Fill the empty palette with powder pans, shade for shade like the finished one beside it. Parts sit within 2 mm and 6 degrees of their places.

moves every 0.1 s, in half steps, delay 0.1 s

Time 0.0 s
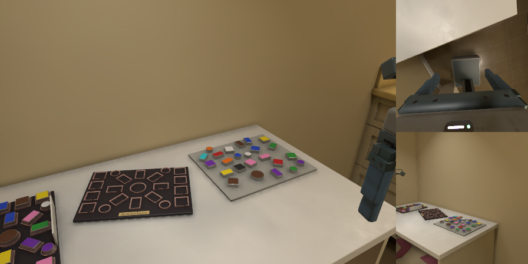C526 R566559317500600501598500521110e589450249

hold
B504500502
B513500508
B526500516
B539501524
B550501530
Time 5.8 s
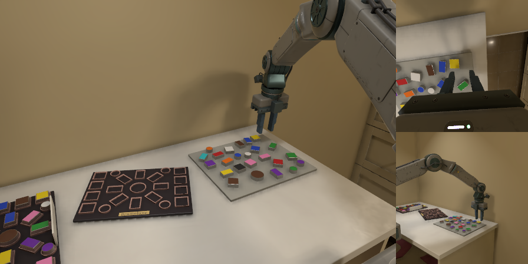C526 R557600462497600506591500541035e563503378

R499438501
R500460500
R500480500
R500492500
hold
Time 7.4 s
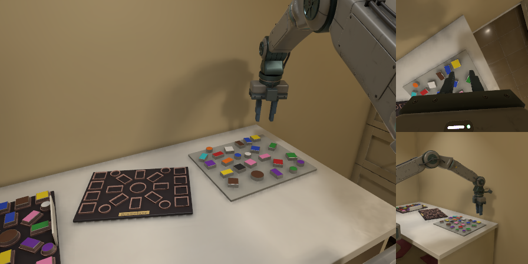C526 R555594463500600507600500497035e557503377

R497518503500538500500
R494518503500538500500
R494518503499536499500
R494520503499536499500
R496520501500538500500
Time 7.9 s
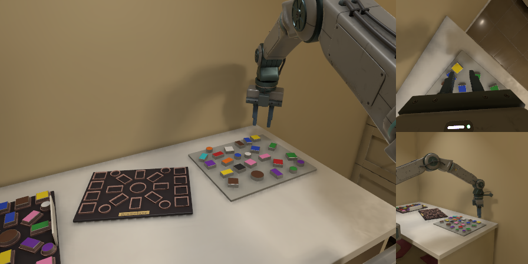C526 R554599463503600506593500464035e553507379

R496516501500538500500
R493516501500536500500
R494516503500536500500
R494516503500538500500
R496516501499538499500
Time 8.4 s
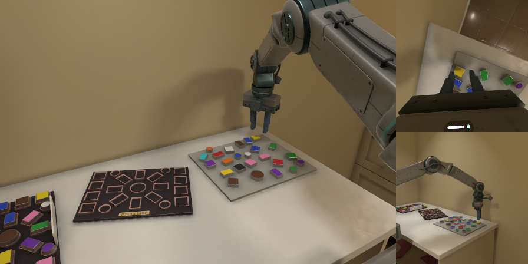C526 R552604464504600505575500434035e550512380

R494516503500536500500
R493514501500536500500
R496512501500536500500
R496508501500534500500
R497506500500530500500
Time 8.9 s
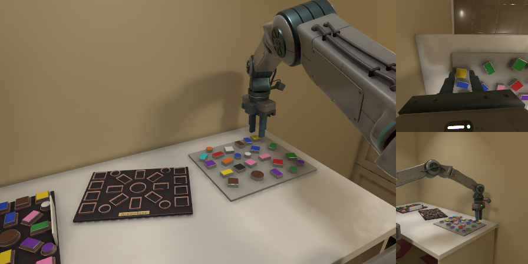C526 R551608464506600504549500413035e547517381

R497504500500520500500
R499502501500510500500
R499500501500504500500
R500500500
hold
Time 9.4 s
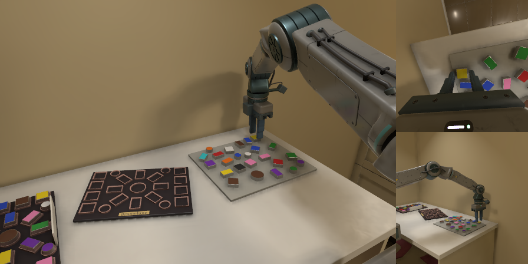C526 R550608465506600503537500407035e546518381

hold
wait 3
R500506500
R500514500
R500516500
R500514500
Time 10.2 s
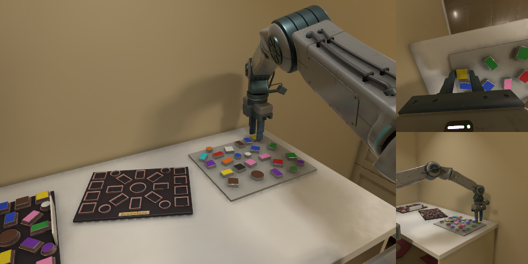C526 R550610465506600503537500407035e546519382

hold
hold
R500498500500500500487
R500500500
hold
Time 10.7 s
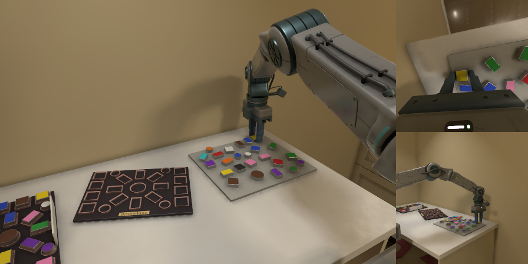C526 R550612465506600503537500407027e546520382

hold
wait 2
R500484500
R497470500500498500500
R480462491500492500500
R462468481500484500500
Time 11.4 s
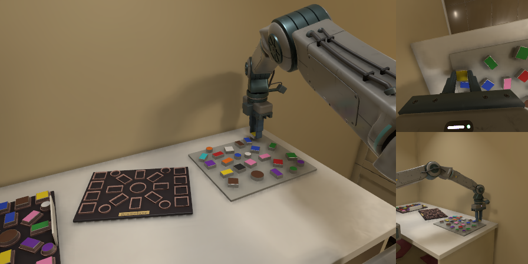C526 R549607464506600503539500408027e545516381

R435474471500476500500
R418482462499472499500
R406490458499470499500
R400496455500470500500
R400498455500470500500
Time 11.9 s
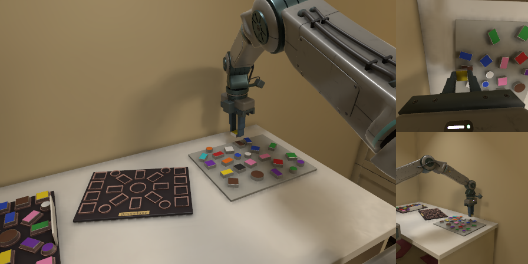C526 R527603455506600504561500421027e534507373

R402500454500470500500
R400500455500470500500
R400500455500472500500
R400500455499470501500
R400500455499470501500
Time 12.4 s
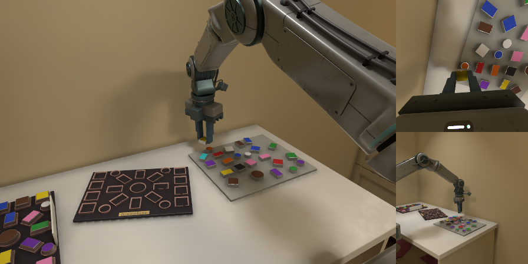C526 R500603443504600505580500440027e522504366

R403498455501470501500
R400498455501472501500
R399498454500472500500
R400500455500470500500
R400502455500470500500
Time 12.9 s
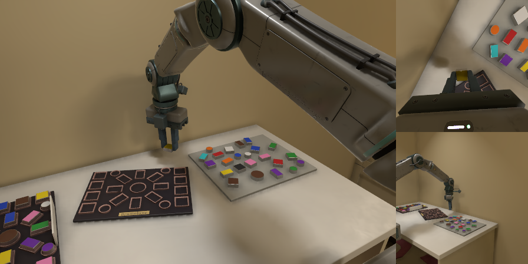C526 R473602431503600507593500464027e512506359

R402502454499470501500
R401500456499470501500
R403502455500470500500
R400502455501472501500
R403506455501472501500
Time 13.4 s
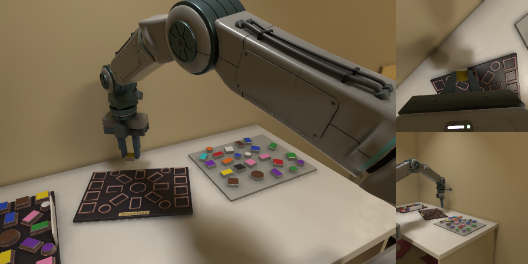C526 R447603419501600507600500491027e501514353

R417510464500474500500
R437512472500476500500
R461510483499484501500
R480506491500492503500
R492504497
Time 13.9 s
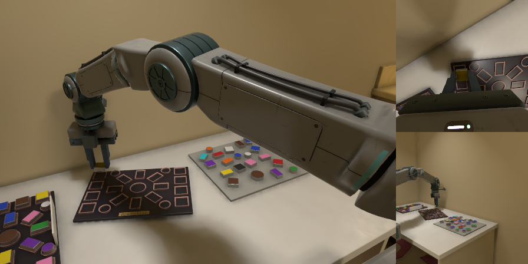C526 R431605412499600507600500508027e495525351

R496502499500498500500
hold
hold
hold
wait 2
R500514500
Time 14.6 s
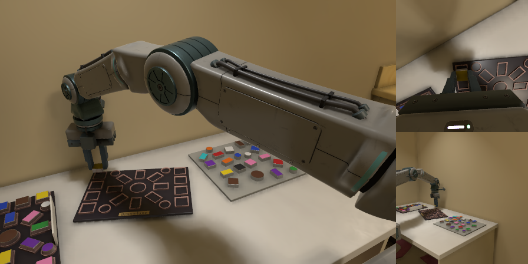C526 R431606412499600507600500509027e495526351

R499526501500498500500
R499528501
R500518500
R500510500
R500508500
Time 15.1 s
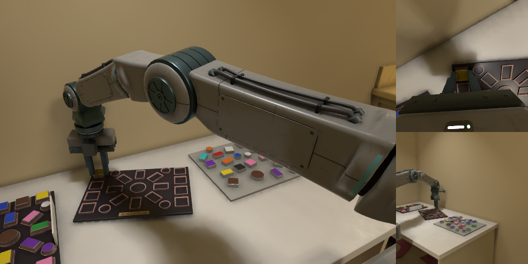C526 R431611412499600507599500510027e495530352

R500506500
hold
hold
R503502500500500500510
R503500500500500500508
hold
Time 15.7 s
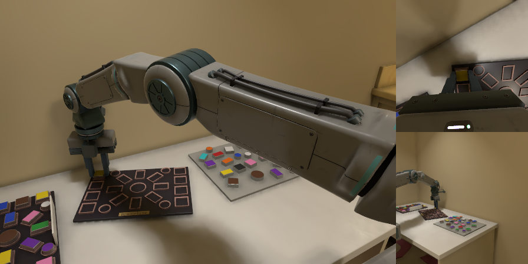C526 R431612412499600507599500510036e495530352

hold
hold
hold
R500484500
R503470500
R518464499499502499500
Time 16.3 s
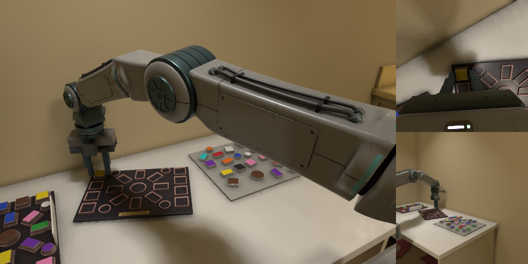C526 R431609412499600507599500510035e495528351

R540472495499504499500
R567484491497504500500
R589492488497506500500
R602498490497506500500
R605498487499506499500
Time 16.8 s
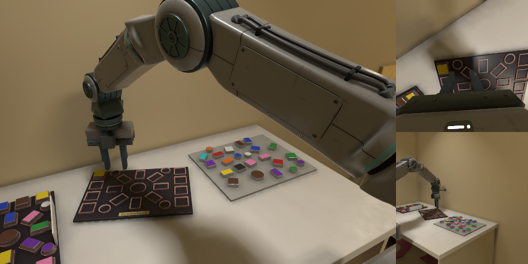C526 R450605410499600505600500506035e503506350

R608500487499506499500
R608500487497506500500
R609500489497506500500
R609500489497506500500
R608498487499506499500
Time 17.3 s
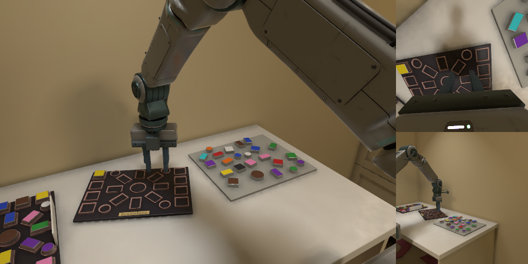C526 R478605407499600504600501500035e516489350

R606500488497506497500
R606500488496506499500
R608502490497506500500
R608502490497506500500
R603506488
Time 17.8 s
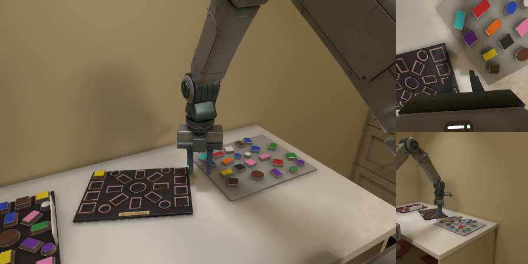C526 R507605404500600501600501494035e531479351

R589510491499504499500
R571512492499506499500
R544510496
R523508497
R508504500
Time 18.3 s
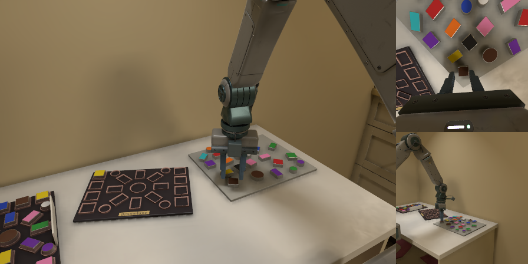C526 R523608402500600500600500491035e538477354

hold
hold
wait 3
R501500499
hold
R500500500
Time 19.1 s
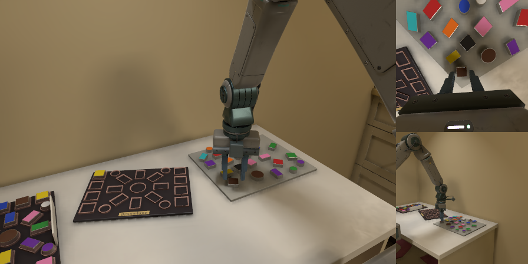C526 R524608402500600500600500491035e538477354

hold
R500502500
R500510500
R500518500
R500518500
R500512500
R500506500
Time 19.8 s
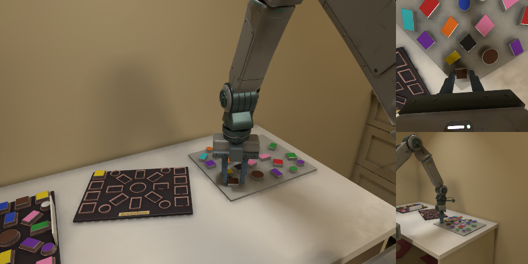C526 R524611402500600500600500491035e538480356

hold
hold
R500500500499500501487
hold
hold
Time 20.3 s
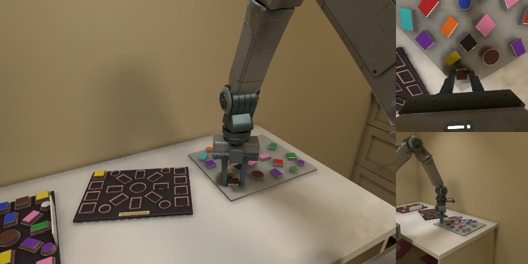C526 R524612402500600500600500491027e538480356

hold
hold
hold
R501482501
R499466501
R480460500
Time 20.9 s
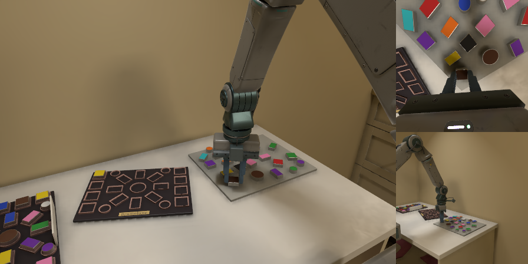C526 R524608402500600500600500491027e539478354

R459468498500498500500
R432482499500494500500
R414492498500494500500
R400498497500494500500
R394500497500494500500
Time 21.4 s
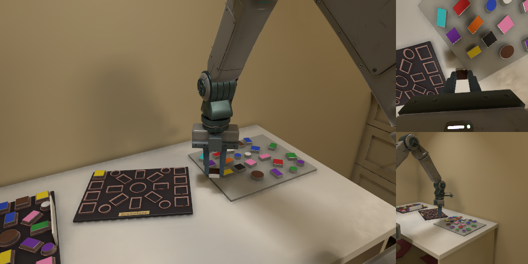C526 R505604402500600500600500495027e530479350

R394500497500494500500
R395500499500494500500
R395500499501494501500
R394502497501494501500
R394500497500494500500
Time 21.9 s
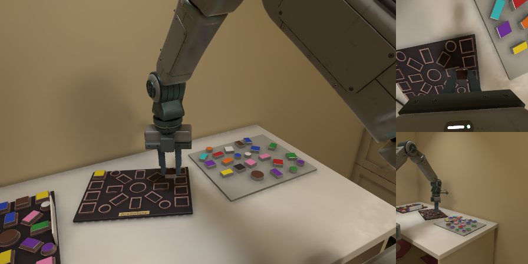C526 R477604401500600500600500501027e516487348

R395500499500494500500
R395502499500494500500
R395502499501494501500
R394504500501494501500
R398506499499494501500
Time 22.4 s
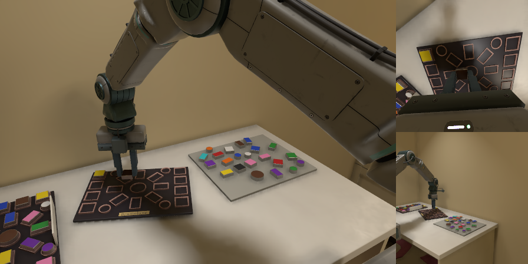C526 R448604401500600500600500506027e502502347

R412510499499494501500
R431512501
R456510501501498501500
R477508500
R492502500
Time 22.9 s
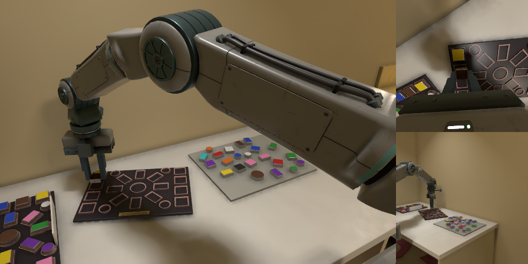C526 R432607401500600500600500510027e495518348

R497500500
hold
hold
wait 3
R500510500
R500518500500498500500
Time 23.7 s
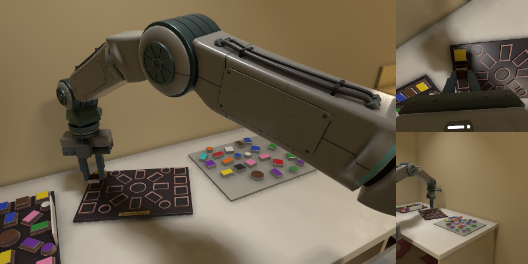C526 R432607401500600500600500510027e495519348

R500520500
R500516500
R501512499
R500508500
R501508501
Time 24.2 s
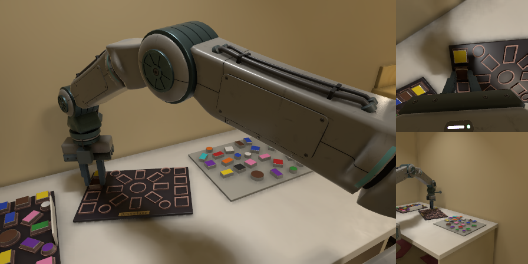C526 R432611401500600500599500511027e494521348

hold
hold
R501502501500500500510
R500500500500500500508
hold
R500498500
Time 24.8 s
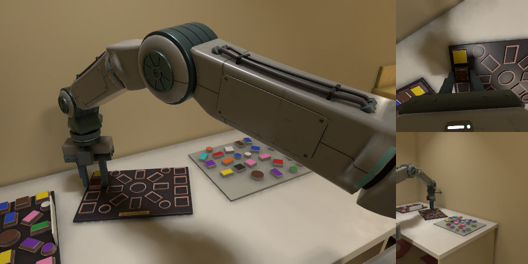C526 R432612401500600500599500511035e494521348

hold
hold
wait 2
R500484500
R503470500500498500500
R515468507500490500500
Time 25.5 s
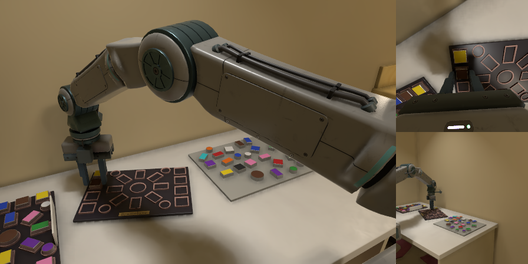C526 R432609401500600500599500511035e495520348

R531476514500480500500
R549486525500470500500
R565494529500464500500
R573500535499462501500
R576500538500462500500
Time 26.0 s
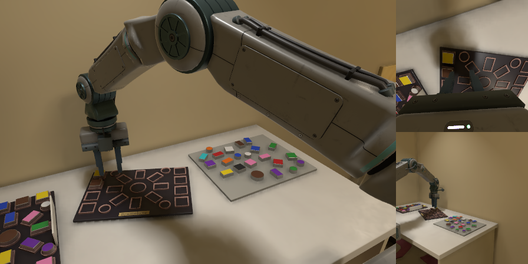C526 R446605407500600500593500537035e503509352

R579500538500462500500
R577498536500462500500
R579498538501462501500
R579500538500462500500
R577500536500462500500
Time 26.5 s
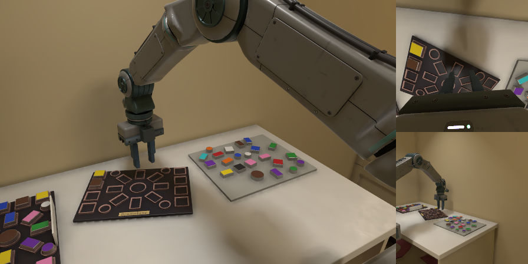C526 R467605417500600500574500567035e516502360

R579500538500462500500
R577498539500464500500
R577498539500464500500
R577500536500462500500
R579500538501462501500
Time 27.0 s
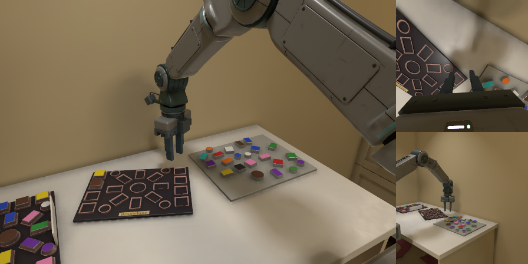C526 R488605427500600500547500588035e529499367

R579500538501462501500
R579500538500462500500
R576500538500462500500
R577502539500464500500
R577504539500464500500
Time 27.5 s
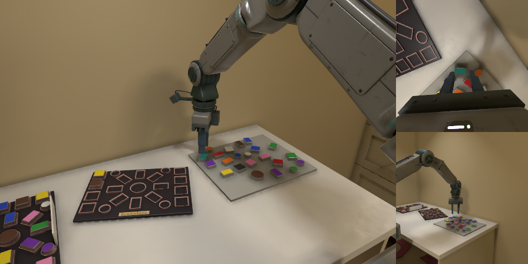C526 R508605437500600500514500599035e544499373

R576508538500462500500
R566512530501464501500
R552512525501470501500
R532508516500480500500
R517506509500490500500
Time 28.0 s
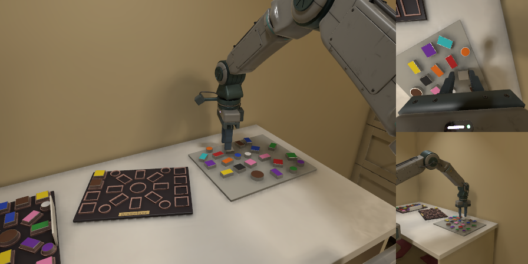C526 R524608445500600500485500599035e555503377

hold
hold
R500500500
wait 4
R501510499
R503520500
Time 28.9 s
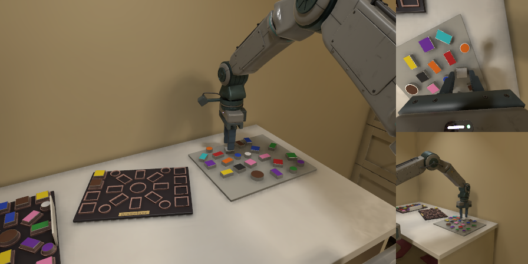C526 R525608445500600500484500599035e555503377

R503520500
R501514501
hold
hold
R500500500500500500487
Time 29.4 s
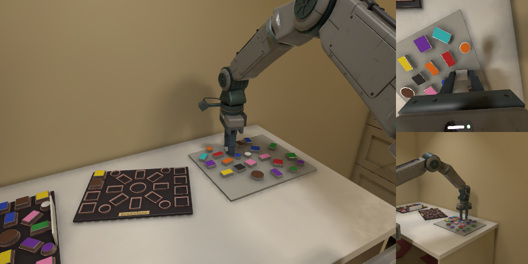C526 R525612445500600500484500599035e555505378

hold
hold
hold
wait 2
R500482500
R497464497
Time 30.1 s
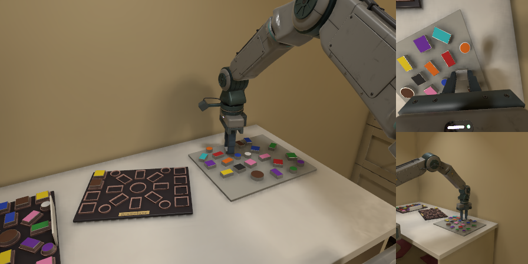C526 R525612445500600500484500599027e555505378

R485458487
R468468476
R445480461
R431490450499502499500
R421496443
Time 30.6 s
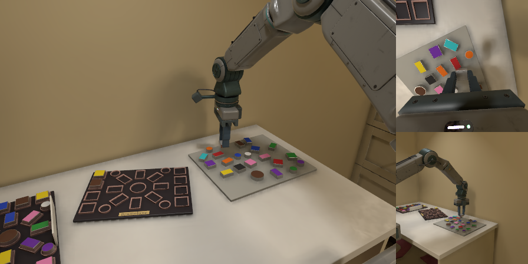C526 R517604439500600500484500599027e550497373

R417498438
R416500437
R416500437500502500500
R416500440
R417500438500502500500
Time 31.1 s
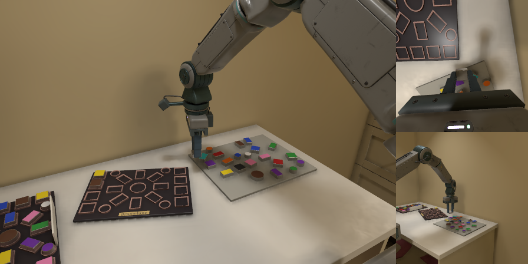C526 R495604423500600500486500599027e537493367

R417500438
R416500437500502500500
R414500438
R416500440500502500500
R417500438
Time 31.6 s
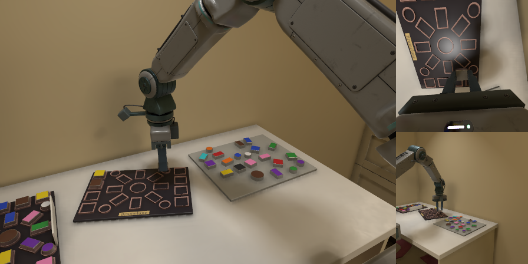C526 R472604407500600500487500599027e523493359

R417500438499502501500
R417500438
R417502438500502500500
R416502440
R417506441500502500500
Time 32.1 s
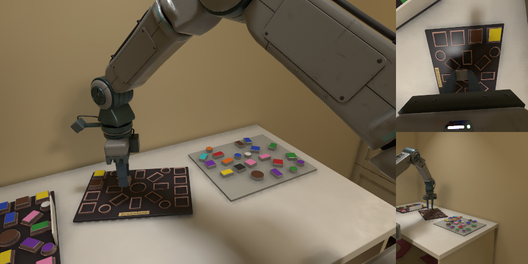C526 R449604390500600500489500599027e510497351

R430510448
R447512460
R466510474
R482506487
hold
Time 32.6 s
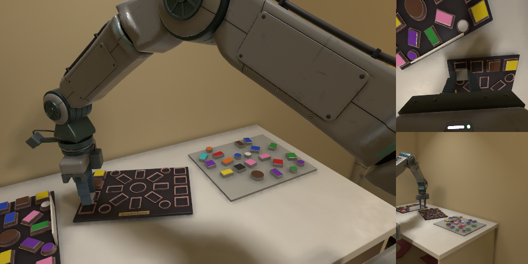C526 R434607379500600500490500599027e502502346

R499502499
hold
hold
hold
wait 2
R501510501500502500500
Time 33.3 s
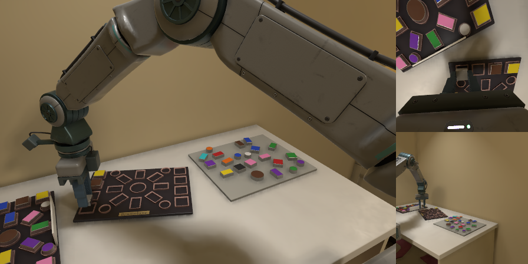C526 R434607379500600500490500599027e502503346

R503520500
R503522500
R500516500
R500512500
R500510500
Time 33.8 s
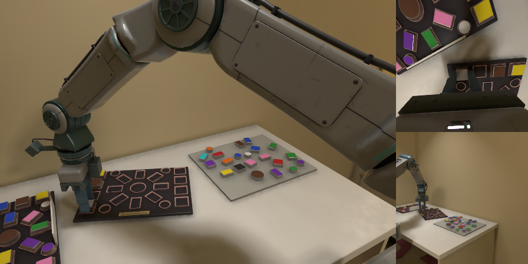C526 R434611379500600500490500600027e501505347

hold
hold
R501502501500500500510
R501502501500500500508
R500500500
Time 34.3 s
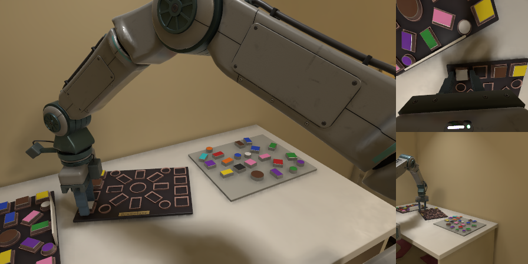C526 R434612379500600500490500600036e501505347

hold
hold
hold
R501484501
R504470501
R518466510500502500500
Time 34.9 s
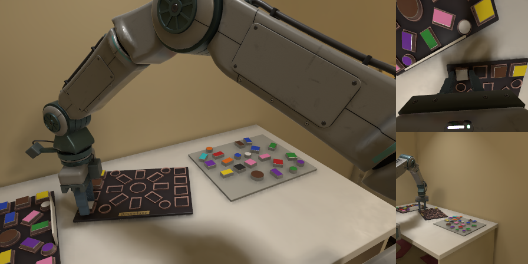C526 R434611379500600500490500600035e501505347

R537472523500506500500
R559484537500508500500
R576494546500508500500
R587500552499508499500
R593500555500510500500
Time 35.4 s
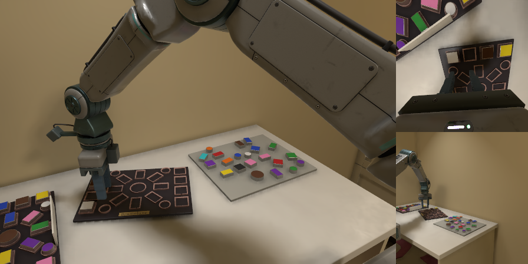C526 R448605388500600500496500600035e511496351

R596500558500510500500
R596498558500508500500
R594500556500508500500
R593500555500508500500
R594500556500510500500
